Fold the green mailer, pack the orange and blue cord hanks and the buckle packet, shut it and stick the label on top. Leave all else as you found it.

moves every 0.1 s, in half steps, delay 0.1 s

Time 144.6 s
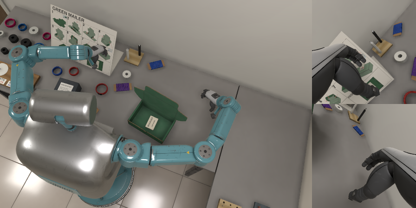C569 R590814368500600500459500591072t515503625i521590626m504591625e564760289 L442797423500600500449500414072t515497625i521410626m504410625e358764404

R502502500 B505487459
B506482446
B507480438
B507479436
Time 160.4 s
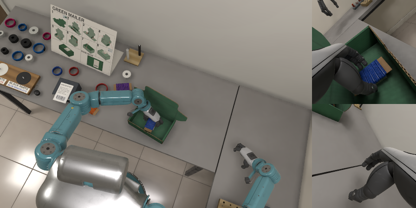C569 R625814293500600500473500596072t515503625i521590626m504591625e588760219 L514839348496600492410499543055t515490625i521421625m504420625e425785354

hold
hold
Li500499500
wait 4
L500478500t500499500e498482509
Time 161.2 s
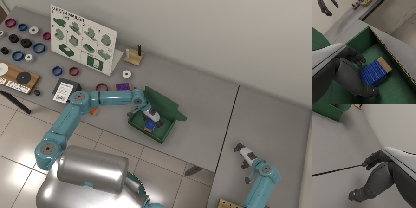C569 R625814293500600500473500596072t515503625i521590626m504591625e588760219 L514839348496600493410499543072t515497625i521410625m504410625e425785354

L500452500
L498422502500498500500
L492408502500496500500
L478420504500490500500
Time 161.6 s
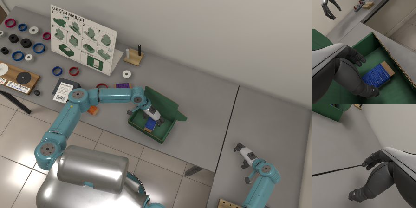C569 R625814293500600500473500596072t515503625i521590626m504591625e588760219 L514830348496600493410499543072t515497625i521410625m504410625e424780357

L461446510500482500500
L440474516498474500500
L423490521498466500500e406488508
L414500521498462500500e396488502
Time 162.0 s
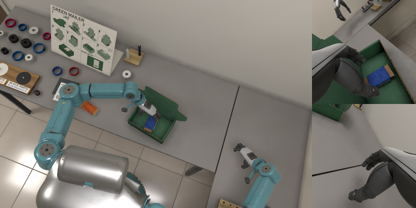C569 R625814293500600500473500596072t515503625i521590626m504591625e588760219 L506818350497600492405499531072t515497625i521410625m504410625e414774360

L412500521500460500500
L412502521500460500500
L415500523498462500500
L415500523498462500500
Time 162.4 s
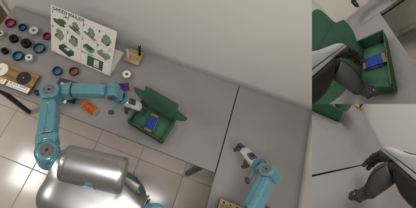C569 R625814293500600500473500596072t515503625i521590626m504591625e588760219 L488818354500600492400500503072t515497625i521410625m504410625e392772359

L414500521500460500500
L412502521500460500500
L412500521498462500500
L413500523498462500500
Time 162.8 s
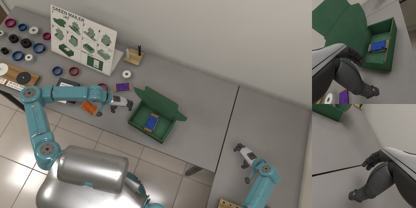C569 R625814293500600500473500596072t515503625i521590626m504591625e588760219 L470818359503600491403500475072t515497625i521410625m504410625e373770353

L413500523500460500500
L414500521500460500500
L414500521500460500500
L412502521498462500500
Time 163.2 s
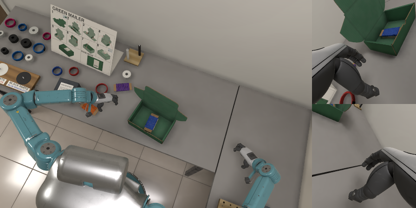C569 R625814293500600500473500596072t515503625i521590626m504591625e588760219 L452818364506600492415501448072t515497625i521410625m504410625e357765342

L412502521498462500500
L414500521500460502500
L418500520500462502500
L434508517500470500500
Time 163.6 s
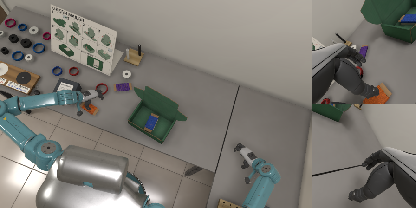C569 R625814293500600500473500596072t515503625i521590626m504591625e588760219 L434818368508599493433500426072t515497625i521410625m504410625e345757330

L452520514500478500500
L473534507500488500500
L490542502
L500530500
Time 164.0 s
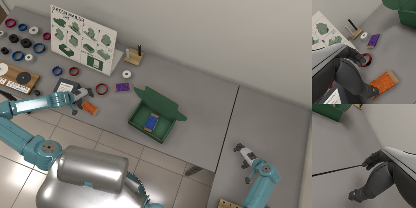C569 R625814293500600500473500596072t515503625i521590626m504591625e588760219 L423821371509599495446500416072t515497625i521410625m504410625e341753324

hold
L500500500
hold
hold
hold
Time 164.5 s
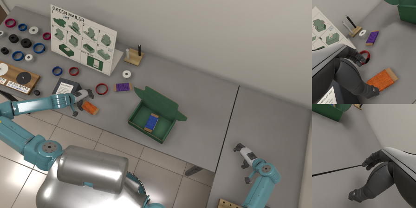C569 R625814293500600500473500596072t515503625i521590626m504591625e588760219 L423825371509599495446500416072t515497625i521410625m504410625e342754325

hold
hold
L502498502
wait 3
L498522498500498500500
L497548496
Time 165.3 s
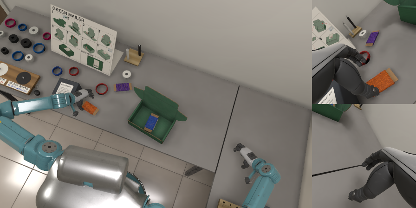C569 R625814293500600500473500596072t515503625i521590626m504591625e588760219 L423825371509599495446500416072t515497625i521410625m504410625e342754325

L499568496500496500500
L499574496
L500566498500498500500
L498548498
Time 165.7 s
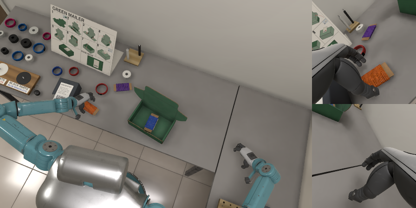C569 R625814293500600500473500596072t515503625i521590626m504591625e588760219 L423837371509599495448500414072t515497625i521410625m504410625e344758328

L500526500
L500508500
hold
hold
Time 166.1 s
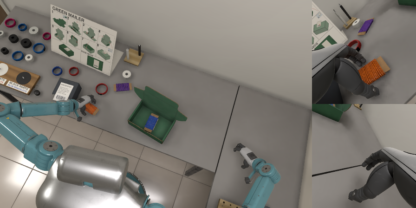C569 R625814293500600500473500596072t515503625i521590626m504591625e588760219 L423844371509599495449500414072t515497625i521410625m504410625e345761330

L500500500t500496500i500505500m500505500
hold
Lt500496500i500505500m500505500
Lt500496500i500505500m500505500
Lt500496500i500505500m500505500
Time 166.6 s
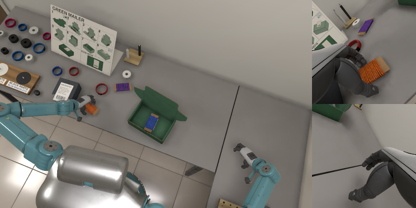C569 R625814293500600500473500596072t515503625i521590626m504591625e588760219 L422844371509599495449500414063t515493625i521415625m504415625e345761330

Lt500496500i500505500m500505500
Lt500496500i500505500m500505500
Lt500496500i500505500m500505500
Lt500496500i500505500m500505500
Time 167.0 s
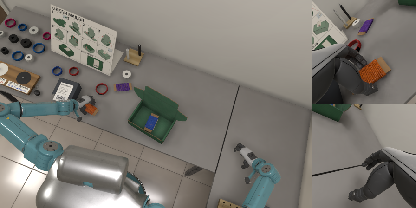C569 R625814293500600500473500596072t515503625i521590626m504591625e588760219 L423844371509599495449500414053t515489625i521421625m504420625e345761330

Lt500501500i500505500m500502500
Lt500497500i500501500
Lt500490499i500504499m500502499
Lt501483498i500507499m500504499
Lt501483498i499509499m500505499
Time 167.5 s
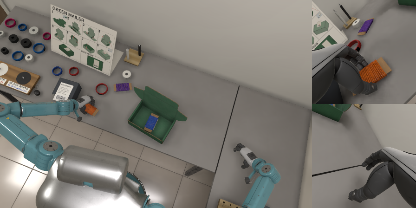C569 R625814293500600500473500596072t515503625i521590626m504591625e588760219 L423844371509599495449500414048t515487624i521424625m504423625e345761330

Lt501483497i499511498m500507498
Li499512498
Lt501484498i500512498
hold
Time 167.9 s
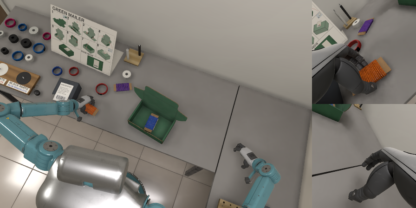C569 R625814293500600500473500596072t515503625i521590626m504591625e588760219 L423844371509599495449500414047t516486624i521424625m504424625e345761330

hold
L500478500
L500452500
L500422500
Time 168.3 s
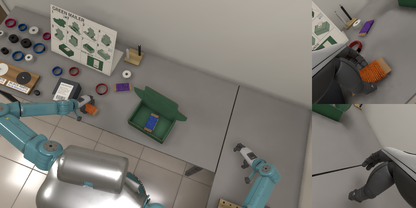C569 R625814293500600500473500596072t515503625i521590626m504591625e588760219 L423841371509599495449500414047t515486624i521425625m504424625e345760329

L502404500
L510406500500504500500
L522422500500510502500
L545452501500520502500
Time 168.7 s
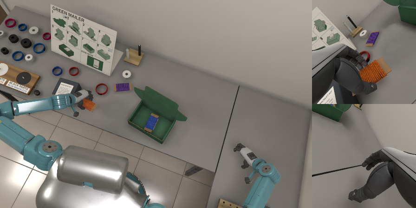C569 R625814293500600500473500596072t515503625i521590626m504591625e588759219 L424823370509599495447501415047t515486624i521425625m504424625e342754325

L564476502502526502500
L564492502502526502500
L553498502502524502500
L549500501502522502500e530518537
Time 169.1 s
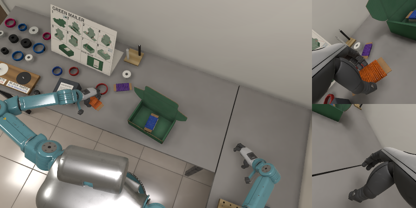C569 R625814293500600500473500596072t515503625i521590626m504591625e588760219 L436818371506600495433500426047t515486624i521425625m504424625e346759332

L549500501504520501500e532512537
L549500501504520501500e533514534
L547500501502520502500
L547500499502520502500
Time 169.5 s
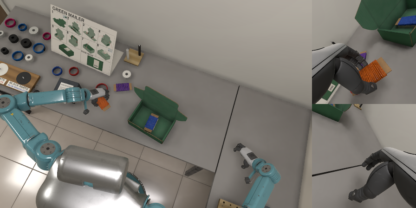C569 R625814293500600500473500596072t515503625i521590626m504591625e588760219 L446818371504600497423501437047t515486624i521425625m504424625e353762339

L547500501502520502500
L547500501502522502500
L547500501502522502500t500482497m501506499
L547500499502520502500
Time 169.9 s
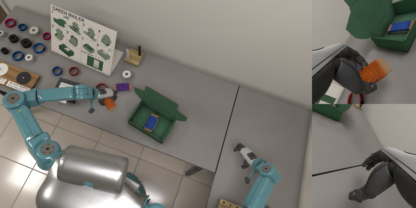C569 R625814293500600500473500596072t515503625i521590626m504591625e588759219 L456818371503600497414501450047t515486624i521425625m504424625e361766346

L551500498502520502500
L566500493504528501500
L579500487504536501500
L586500479504540501500e576508536
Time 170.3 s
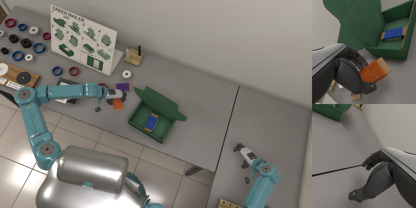C569 R625814293500600500473500596072t515503625i521590626m504591625e588759219 L468818370501600499406501466047t515486624i521425625m504424625e371769352

L584500473506540501500e578504532
L581498466506538499500
L578498460506538499500
L575500457506538499500t502483498
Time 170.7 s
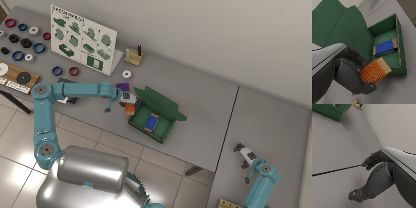C569 R625814293500600500473500596072t515503625i521590626m504591625e588760219 L485818364501600503400501494047t515486624i521425625m504424625e387770358

L575500457506538499500
L575500457506538497500
L575500459506538497500
L572504459506534499500
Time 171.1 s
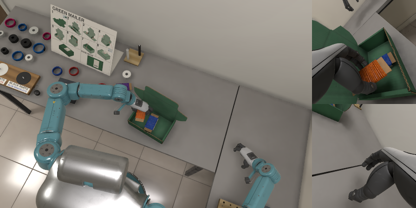C569 R625814293500600500473500596072t515503625i521590626m504591625e588760219 L501818355503600507403502522047t515486624i521425625m504424625e403772361

L562510465504530499500e571502496
L546532475504522499500e549510492
L528554484502514498500
L513568491
